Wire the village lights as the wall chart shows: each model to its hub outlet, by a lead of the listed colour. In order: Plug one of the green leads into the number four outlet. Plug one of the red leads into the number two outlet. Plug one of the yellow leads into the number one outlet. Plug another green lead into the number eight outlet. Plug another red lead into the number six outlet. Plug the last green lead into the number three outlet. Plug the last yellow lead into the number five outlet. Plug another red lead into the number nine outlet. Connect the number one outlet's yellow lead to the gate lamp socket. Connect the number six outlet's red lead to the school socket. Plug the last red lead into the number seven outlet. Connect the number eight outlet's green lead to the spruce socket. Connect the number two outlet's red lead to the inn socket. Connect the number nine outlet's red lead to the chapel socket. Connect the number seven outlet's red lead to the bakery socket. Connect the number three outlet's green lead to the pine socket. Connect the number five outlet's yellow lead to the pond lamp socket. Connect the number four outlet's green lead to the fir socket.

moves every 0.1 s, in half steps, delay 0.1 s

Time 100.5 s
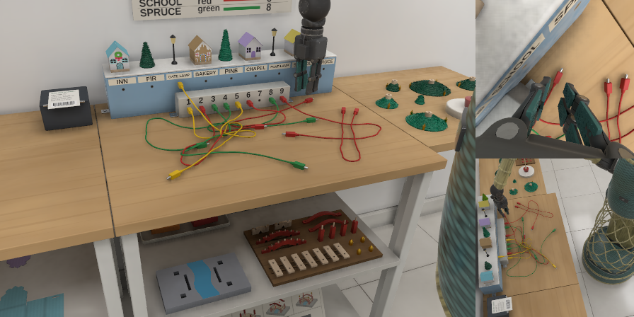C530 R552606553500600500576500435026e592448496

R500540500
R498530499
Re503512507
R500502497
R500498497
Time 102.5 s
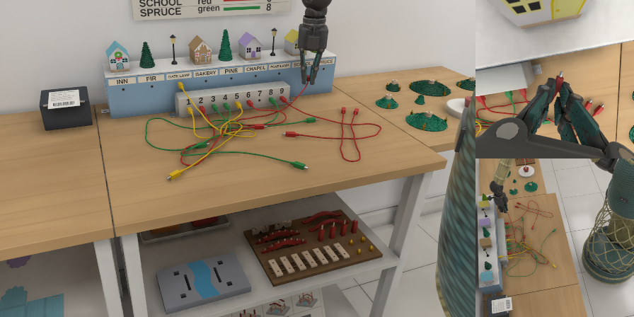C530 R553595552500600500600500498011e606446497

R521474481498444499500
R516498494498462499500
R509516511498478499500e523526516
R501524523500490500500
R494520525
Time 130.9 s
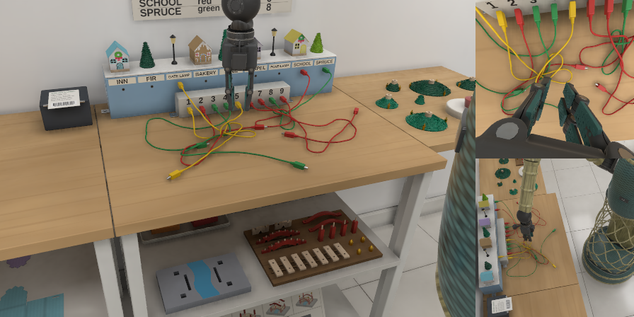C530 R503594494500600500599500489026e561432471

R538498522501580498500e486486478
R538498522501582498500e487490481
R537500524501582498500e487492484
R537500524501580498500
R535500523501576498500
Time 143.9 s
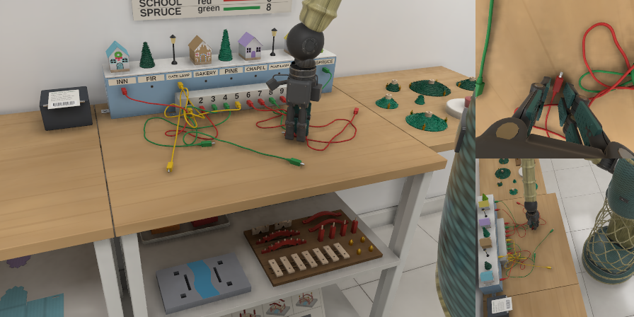C530 R540614495500600500533500594026e584444491

hold
R498500499
R498500499499500502474
hold
hold
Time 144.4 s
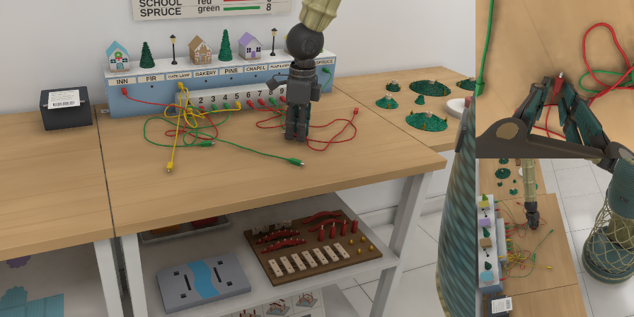C530 R540614494500600500533500594025e584445492

hold
R498496499
R499476502500506500500
R498452506500512500500
R493436517500522500500e555468492
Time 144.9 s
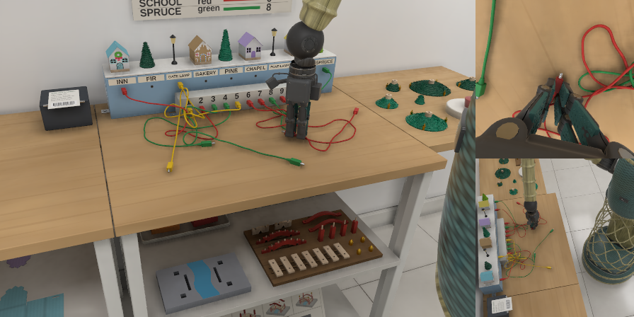C530 R539613495500600500535500594011e586443491

R485434531500532500500e553474494
R476446547500538500500e542486500
R473460559501540498500e527498504
R470472567501538498500e513506506
R470478570500538500500
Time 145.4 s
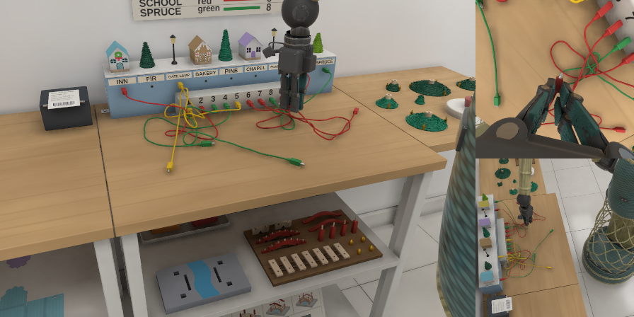C530 R535597505500600500561500579011e598438491

R470480570500540500500
R470482570502538501500
R469486571502538501500
R469490571503538500500
R468500568501530498500e476528513
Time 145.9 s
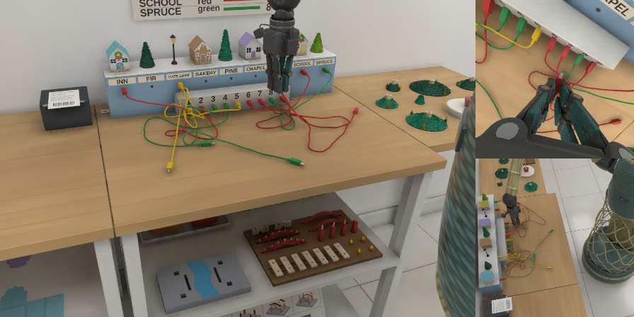C530 R527592524500600499585501553011e597442493

R470506562502522501500e483534517
R478512551502512501500e486532517
R483512537
R490508517
R498502503
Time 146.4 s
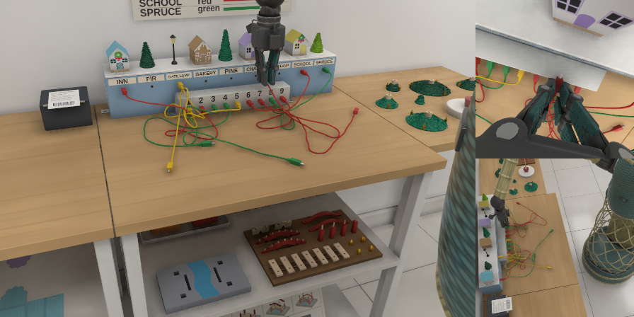C530 R520594540500600500593500537011e592450497

hold
hold
hold
hold
R494500505
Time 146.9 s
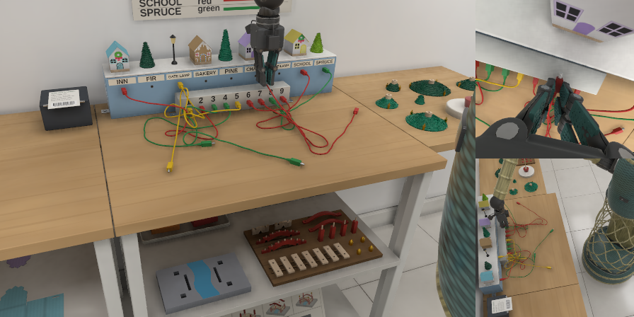C530 R520595540500600500593500537011e592450497

R489500509500502500500
R489500512
R493500517
R494500518
R491498516
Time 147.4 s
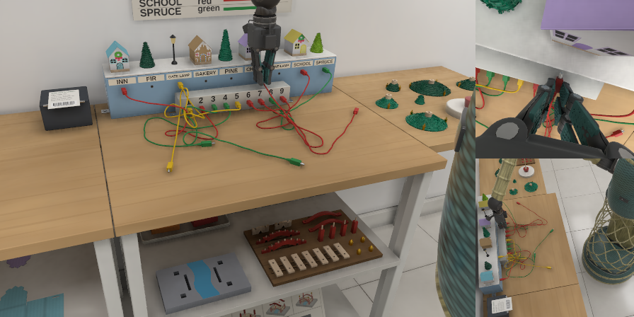C530 R518595543500600500593500536011e590452498

R490498517
R491498523
R494496518
hold
R498498506
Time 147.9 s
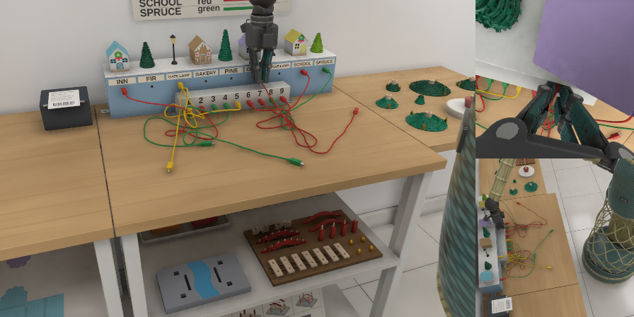C530 R516595547500600498593500536011e589455499

R501498498
R502496497
R502496497
hold
hold
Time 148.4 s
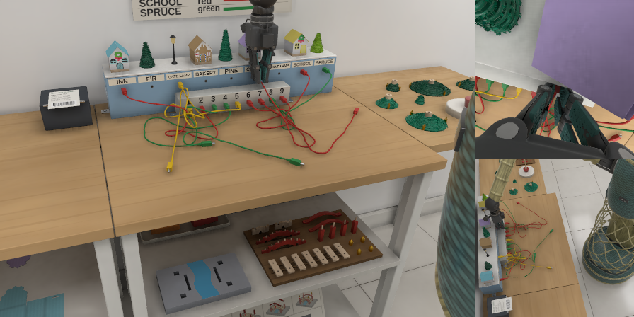C530 R516595547500600500593500536011e590454499

R502496497500500500515
hold
hold
R497500498
R501492491
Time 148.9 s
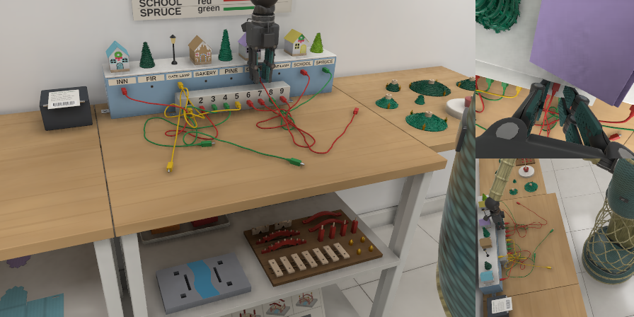C530 R517595547500600499593501536026e590454499

R513476478
R536466467500506500500e533458484
R561466462501514498500e546452481
R582478468501522498500
R592494477500530500500
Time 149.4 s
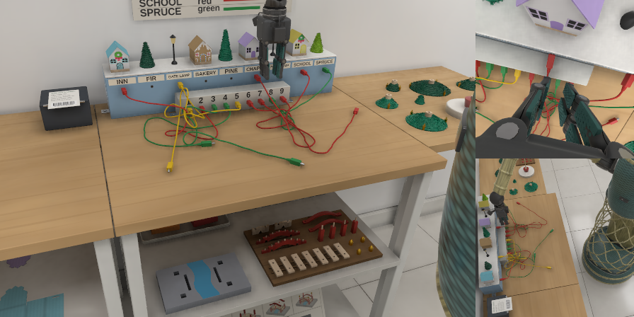C530 R526589540500600500595500530026e596446496

R598504486498534499500
R601508489498534499500e545474488
R601508489498534499500e545476488
R601508489498536499500e541478487
R600508490501536498500e538478485
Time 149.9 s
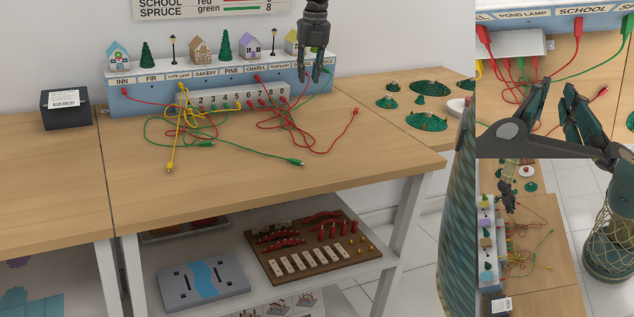C530 R553590537499600500600501499026e609437491

R600508488501534498500
R597508488500532497500
R591508489500532497500
R580506491498528499500
R567504492498524499500e529492494
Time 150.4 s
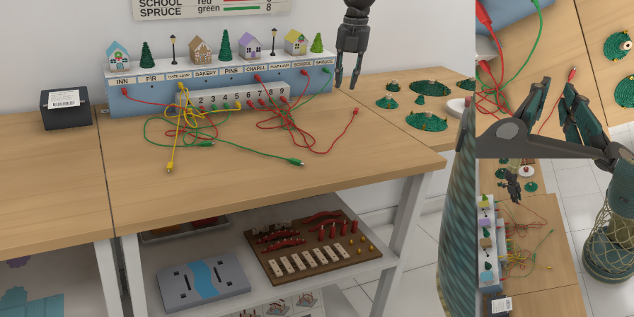C530 R579593534500600500595500468026e618432487

R545502495501516498500e518496496
R518502496501506498500e502498497
R502500497
hold
hold
